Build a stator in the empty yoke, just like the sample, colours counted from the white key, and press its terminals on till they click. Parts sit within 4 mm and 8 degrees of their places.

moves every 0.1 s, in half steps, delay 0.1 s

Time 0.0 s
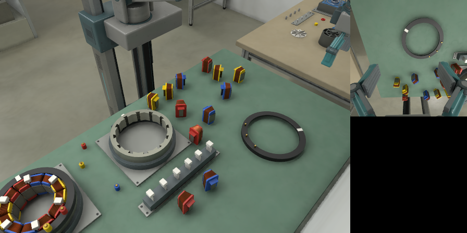C546 R611607405500600500427500431096e593557421

hold
B500496500
B500484500
B500468500
B500454500
B500444500
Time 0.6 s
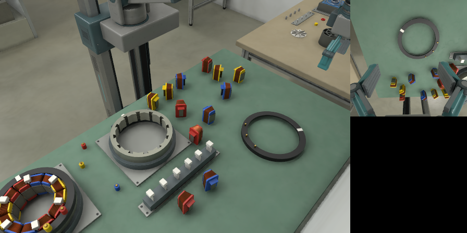C546 R605607400500600500428500431096e589557417

B500439500
B500439500
B500445500
B500456500
B500470500
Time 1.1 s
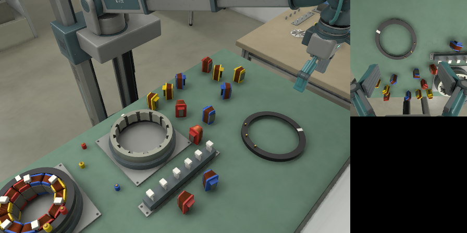C546 R581607377500600500427500431096e564557394

B500485500
hold
hold
hold
hold
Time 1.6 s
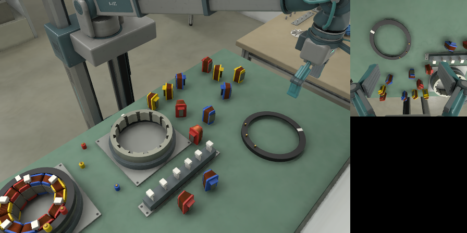C546 R579607375500600500428500431096e561557391

hold
hold
R483510506500500500460
R463524515500500500460
R430542526500500500460
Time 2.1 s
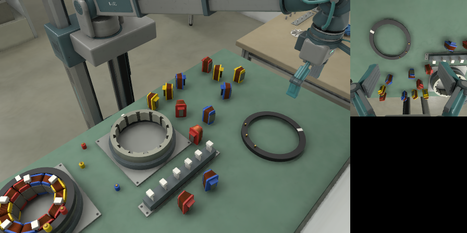C546 R578607375500600500427500431096e561557391

R406558536
R388568544500500500460
R378574546500500500466
R376574547
R375574546
